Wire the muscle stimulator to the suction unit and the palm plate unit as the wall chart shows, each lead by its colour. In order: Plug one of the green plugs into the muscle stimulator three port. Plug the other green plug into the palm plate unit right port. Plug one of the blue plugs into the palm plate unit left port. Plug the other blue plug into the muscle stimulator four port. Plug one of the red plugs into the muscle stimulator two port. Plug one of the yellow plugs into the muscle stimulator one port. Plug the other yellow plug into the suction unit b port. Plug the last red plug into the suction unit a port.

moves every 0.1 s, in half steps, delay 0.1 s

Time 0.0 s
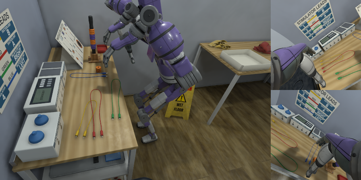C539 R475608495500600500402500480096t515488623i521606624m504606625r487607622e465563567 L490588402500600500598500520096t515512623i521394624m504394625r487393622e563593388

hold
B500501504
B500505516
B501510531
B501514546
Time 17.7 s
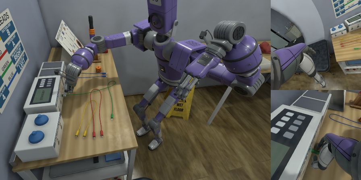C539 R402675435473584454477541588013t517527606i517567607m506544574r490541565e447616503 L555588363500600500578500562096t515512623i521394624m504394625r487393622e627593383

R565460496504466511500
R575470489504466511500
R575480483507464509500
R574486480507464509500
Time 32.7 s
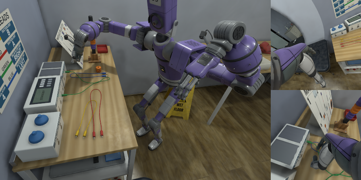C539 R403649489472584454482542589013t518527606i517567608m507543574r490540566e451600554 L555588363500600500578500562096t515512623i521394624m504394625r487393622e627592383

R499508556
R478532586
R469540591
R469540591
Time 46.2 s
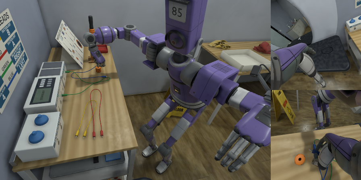C539 R443661508474593528581536453002t518534606i519558608m506545562r490543556e499603533 L570588305500600500579500562096t515512623i521394624m504394625r487393622e641593325

R477494483506464507500
R476496481503462503500
R476496481501462503500
R473496482500462500500
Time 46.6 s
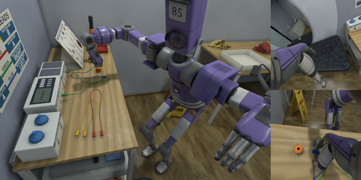C539 R437659504462590522589542482002t518534606i519558608m506545562r490543556e494603530 L570588305500600500579500562096t515512623i521394624m504394625r487393622e641593325

R473496482500462500500
R473498482500462500500
R474500484500462500500
R473500482500462500500
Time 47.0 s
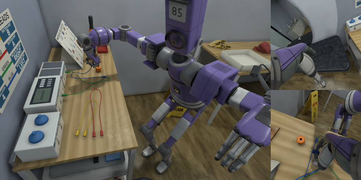C539 R430659499457590510590542508002t518534606i519558608m506545562r490543556e490603527 L570588305500600500579500562096t515512623i521394624m504394625r487393622e641593325

R473500482500462500500
R473502482499462502500
R472504484499460502500
R473504482502462501500
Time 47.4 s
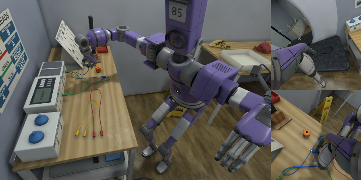C539 R425659495456590498585542530002t518534606i519558608m506545562r490543556e486603524 L570588305500600500579500562096t515512623i521394624m504394625r487393622e641593325

R473506482502462501500
R473508482500462500500
R474510484500462500500
R474512484499462502500
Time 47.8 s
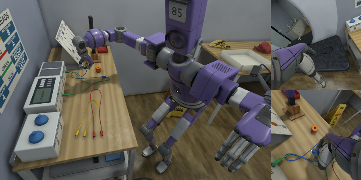C539 R420660491459590486573542554002t518534606i519558608m506545562r490543556e483604521 L570588305500600500579500562096t515512623i521394624m504394625r487393622e641593325

R474514484499462502500
R474516484500460500500
R476520485500460500500
R479524489500462500500
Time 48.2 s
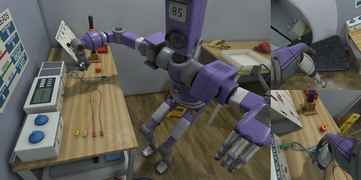C539 R414664487465590473552542574002t518534606i519558608m506545562r490543556e480604518 L570588305500600500579500562096t515512623i521394624m504394625r487393622e641593325

R479526489499462502500
R479524489499462502500
R478524490500462500500t502509496i501490494
R475522491502462501500t502508496i501491494r500501500
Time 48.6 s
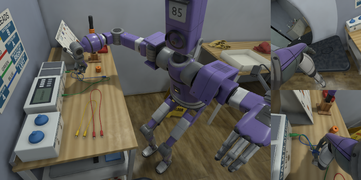C539 R409669484474590464528542586002t518534606i519557608m506545562r490543556e478605516 L570588305500600500579500562096t515512623i521394624m504394625r487393622e641593325

R474522491499462502500
R473522493499462502500i502492495
R472520494500462500500t501509496i502491495e485502485
R471518492500462500500t501511495i502489494e486498483
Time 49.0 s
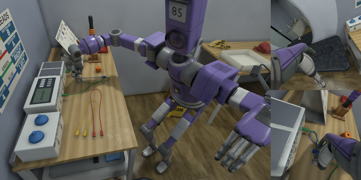C539 R404674482486590458503542591002t519534606i519557607m506545562r490544556e476607514 L570588305500600500579500562096t515512623i521394624m504394625r487393622e641593325

R471514492499466502500t501509496i501491495
R475514493501476503500t501511495i502489494
R480512496502486501500
R488508497t501508497i502492496
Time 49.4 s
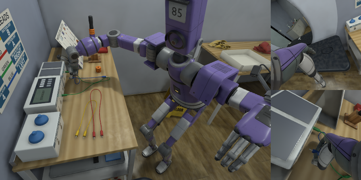C539 R399677480494590456484542589002t519534606i519557607m506545562r490544556e473607510 L570588305500600500579500562096t515512623i521394624m504394625r487393622e641593325

R494504498
hold
R498500499i501491495
hold
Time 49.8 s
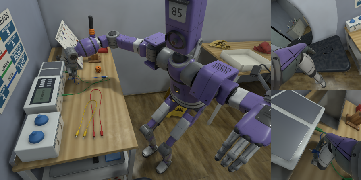C539 R397678480495590457482542589002t519534606i520557607m506545562r490544556e472608508 L570588305500600500579500562096t515512623i521394624m504394625r487393622e641593325

hold
hold
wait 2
R497502501496498509500
R493502501495498517500
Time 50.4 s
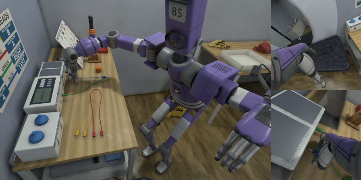C539 R397678480495590456481542589002t519534606i520557607m506545562r490544556e472608508 L570588305500600500579500562096t515512623i521394624m504394625r487393622e641593325

R490500502496498514500
R490500498
R490500498
R492500499
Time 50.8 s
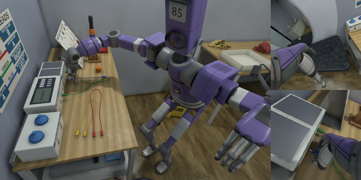C539 R395678480488588454477542588002t519534606i520557607m506545562r490544556e474608510 L570588305500600500579500562096t515512623i521394624m504394625r487393622e641593325

R494500499
R494500498
R493500497
R492500499
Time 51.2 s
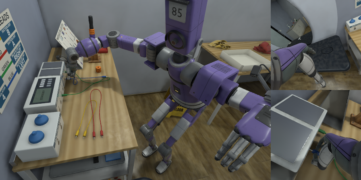C539 R394678479489588454477542588002t519534606i520557607m506545562r490544556e473608509 L570588305500600500579500562096t515512623i521394624m504394625r487393622e641593325

Rt501510495
R494500498t502512494i501489494
Rt502514492i501487492
Rt503516491i503485491
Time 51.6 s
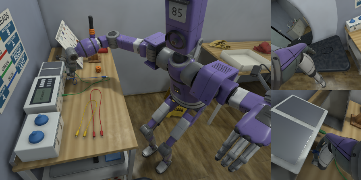C539 R393679479488588454477542588002t518534606i519557607m506545562r490544556e472608508 L570588305500600500579500562096t515512623i521394624m504394625r487393622e641593325

Rt503517490i502484489
Rt503519489i502482487
Ri504482488
hold
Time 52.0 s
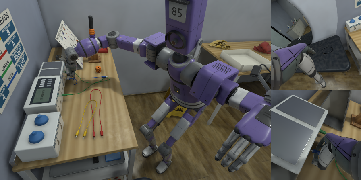C539 R393679479488588454477542588001t518535605i519557607m506545562r490544556e472608508 L570588305500600500579500562096t515512623i521394624m504394625r487393622e641593325

R496500498
hold
hold
R493498495
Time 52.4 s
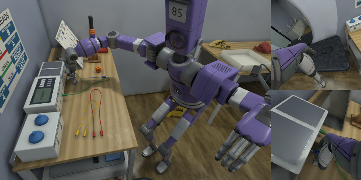C539 R393679479488588454477542588001t517535605i519557607m506545562r490544556e472608508 L570588305500600500579500562096t515512623i521394624m504394625r487393622e641593325

R489498491
R485498489
R483498488
R480498485499500502500
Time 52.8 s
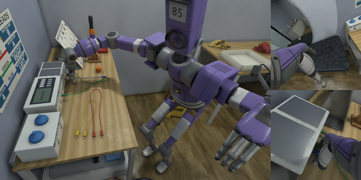C539 R392678479489588455478542588001t517535605i519557607m506545562r490544556e471609507 L570588305500600500579500562096t515512623i521394624m504394625r487393622e641593325

R479498484
R484498487
Rt505517491
R494500493t504517490
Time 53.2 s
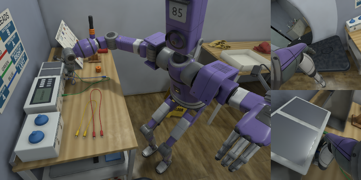C539 R390678478488588455478542588000t516536604i518558607m506545562r490544556e470609505 L570588305500600500579500562096t515512623i521394624m504394625r487393622e641593325

R499500497
R502500501
R503500503
hold
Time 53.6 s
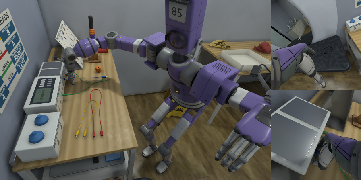C539 R390678478488588454477542588001t517536605i518557607m506545562r490544556e470609506 L570588305500600500579500562096t515512623i521394624m504394625r487393622e641593325

R502502501t503516491i504483489
Rt502512494i503487492r500500499
Rt501508497i502491495m500500499
Rt501509496i502490494
Rt501512494i503488493m501500500
Rt501514492i503486491m500500501
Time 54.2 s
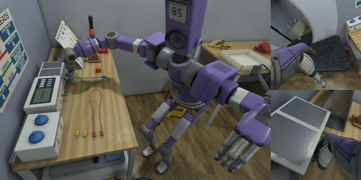C539 R390678478488588454477542588002t518535605i519558608m506545562r490544555e471609506 L570588305500600500579500562096t515512623i521394624m504394625r487393622e641593325

Rt502516491i502484489r500500501
Rt501518490i500482488
Rt501514492i502485491
Rt501505498i502494497r500500499
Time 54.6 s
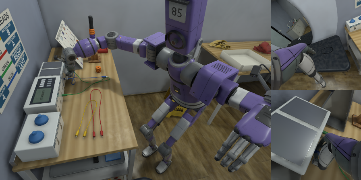C539 R390678478488588454477542588001t517535605i519557607m506545562r490544556e471609506 L570588305500600500579500562096t515512623i521394624m504394625r487393622e641593325

Rt501499500i502500500r500500499
Rt501498500i501501500
Rt500498501i500502500
Rt500497501i500502500
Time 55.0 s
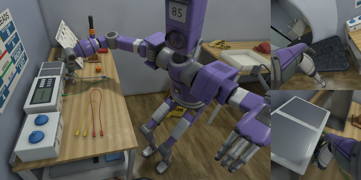C539 R391678478488588454477542588004t518533605i520559608m506545562r490544555e471609506 L570588305500600500579500562096t515512623i521394624m504394625r487393622e641593325

Rt499494501i499507500m500499502r500499502
Rt499492502i498507500m500499505r500498506
Rt499496500m500500506r500497507
Ri498502500m500500506r500498507
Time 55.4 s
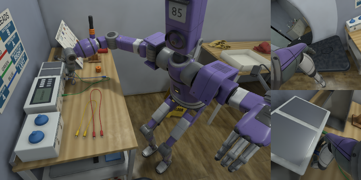C539 R391679478488588454477542588014t517526607i519566608m506544566r490542559e471609506 L570588305500600500579500562096t515512623i521394624m504394625r487393622e641593325

R500498500t500501499m500500506r500499505
R501494503501506498500t500501500m500499505
R503490503502514496500r500500502
R506482507502526496500
